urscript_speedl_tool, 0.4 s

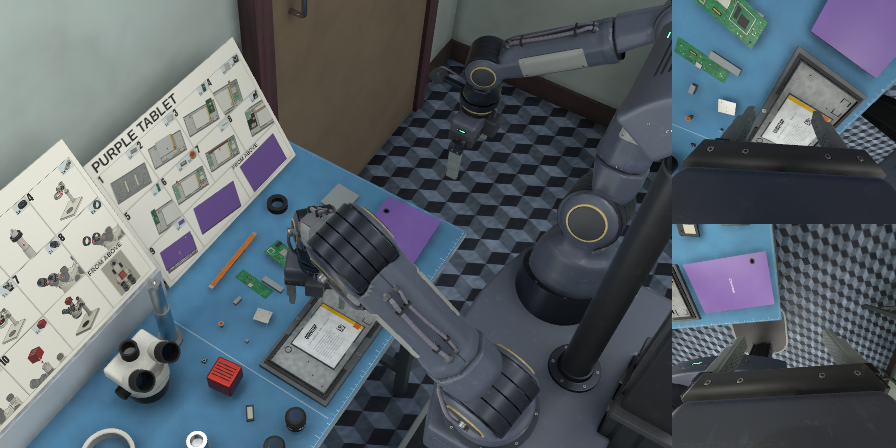R 270 1149 1026, 0 100 0, 55 0 84, 110. L -10 1299 791, 0 100 0, 99 0 -11, 81. Base. Camera 2161, 1 80 60, 100 -2 0

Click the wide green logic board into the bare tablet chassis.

speedl(in_tool([0.000, 0.000, 0.000, 0.00, 0.00, 0.00]), a=5) # right
rq_move(0) # right
speedl(in_tool([0.164, -0.082, -0.001, 0.01, 0.00, -1.25]), a=5) # left
rq_move(185) # left
set_base([0.000, 0.000, 0.000])
